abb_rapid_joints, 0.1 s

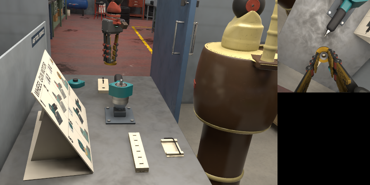R joints -1 27 23 95 0 33 38, 614 9 191, 2 0 -100, 61 80 2, 28. Torso joints 409. Base. Camera 365 1201 527, 8 -92 -39, -99 -12 8
MoveAbsJ [-0.8,27.5,23.0,95.0,0.3,32.9,37.9], vmax, fine, tool0;
g_MoveTo 28.2;
Set_torso [408.8];
Set_base [0.0,0.0,0.0];

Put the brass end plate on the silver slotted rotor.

MoveAbsJ [-3.7,22.2,23.6,100.1,-0.3,33.6,25.2], vmax, fine, tool0;
g_MoveTo 15.0;
Set_base [-0.1,0.0,0.0];
